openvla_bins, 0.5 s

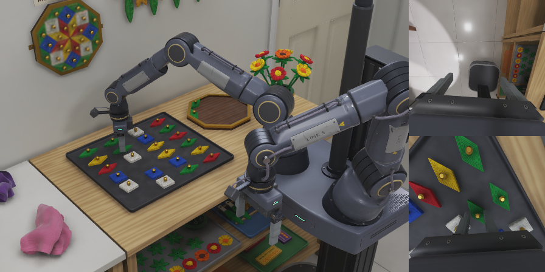R -301 35 2049, 0 83 55, -15 -55 82, 31. L 124 212 1330, 0 83 55, -59 -45 67, 110. Base. Camera 1189, 0 -83 -55

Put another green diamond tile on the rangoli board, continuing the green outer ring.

128 128 128 128 127 127 19 128 128 128 128 128 128 255 128 128 128
